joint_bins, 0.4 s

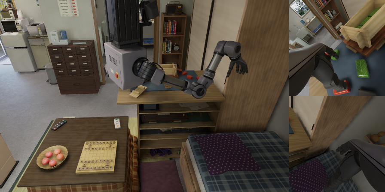R joints 58 26 95 27 -115 2, 593 -425 391, 0 0 -100, 100 0 0, 96, tips 15 -12 123, 26 105 124, 5 106 125, -16 106 122, -40 102 103. L joints -6 44 118 12 -89 63, 428 497 107, 0 0 -100, -67 -74 0, 51, tips 15 -1 124, 25 -91 126, 5 -43 74, -11 -40 66, -27 -38 59. Torso joints 782. Base. Camera -506 -1074 914, 44 73 -52, 85 -52 -1

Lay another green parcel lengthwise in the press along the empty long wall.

128 128 128 128 128 128 255 128 128 128 128 128 128 128 128 128 128 128 128 128 128 128 136 131 102 121 114 168 135 128 128 128 128 128 128 128 128 128 128 128 128 128 128 128 128 128 128 128
